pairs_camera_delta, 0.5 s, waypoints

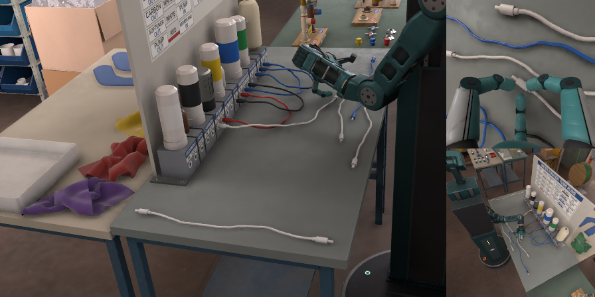R 379 -185 1884, 43 63 65, -46 77 -45, 21, tips 0 -19 136, 17 10 136, -16 10 136. Base. Camera 850, -12 -86 -50

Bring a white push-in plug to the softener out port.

position x=-18 y=+4 z=+21 rotation rx=+0.8 ry=-1.3 rz=-0.8 grip=-1 thumb thumb_x=+0 thumb_y=+0 thumb_z=+0 index index_x=+0 index_y=+0 index_z=+0 middle middle_x=+0 middle_y=+0 middle_z=+0 | base forward=+0 left=+0 turn_left=+0.0
